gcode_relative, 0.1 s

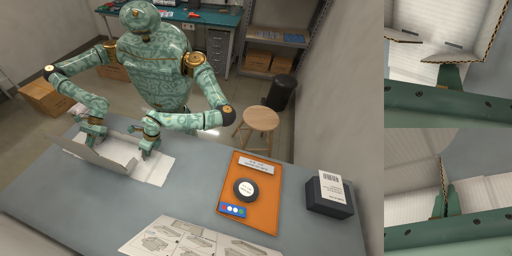R 605 -124 841, 79 -1 -62, -1 -100 0, 2. L 526 147 824, 18 -23 -96, -98 -3 -18, 0. Base. Camera 886 516 1534, -61 -24 -75, -34 94 -3

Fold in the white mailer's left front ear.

T1 G91 G1 X0.0 Y0.0 Z0.0 A0.0 B0.0 C0.0 S0.0
T2 G91 G1 X1.4 Y-13.9 Z0.2 A0.5 B2.1 C-0.5 S0.0
